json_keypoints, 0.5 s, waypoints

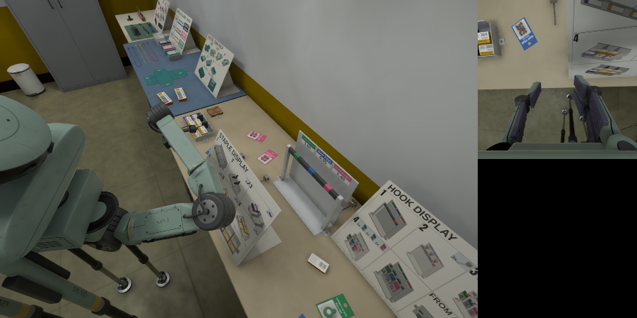R 452 307 174, 17 19 -97, 30 -94 -14, 58. Base. Camera 601 -372 847, 6 68 -73, 99 -11 -2
{"arm": {"points": [430.9, 284.1, 289.5, 439.8, 344.3, 178.9, 463.5, 270.6, 168.3]}, "base": [0.0, 0.0, 0.000]}

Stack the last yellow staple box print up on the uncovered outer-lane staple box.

{"arm": {"points": [480.3, 98.9, 293.9, 485.4, 140.9, 175.0, 524.3, 73.4, 178.5]}, "base": [-0.1, 0.2, 0.000]}
